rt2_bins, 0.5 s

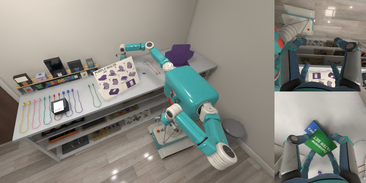R 388 -705 66, 0 -1 -100, -100 -9 1, 64, tips 0 -39 123, 35 0 123, 0 38 123, -28 0 123. L 349 197 168, 3 -25 -97, 57 80 -18, 94, tips 0 54 123, 53 0 123, 0 -54 123, -54 0 123. Base. Camera 670 570 973, -23 -65 -73, -94 33 0

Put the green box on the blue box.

0 136 130 100 128 128 128 155 128 128 128 128 128 128 128 128 128 128 128 128 128 128 128 128 128 128 64 128 128 128 128 128 128 128 128 128 128 128 128 128 128 128
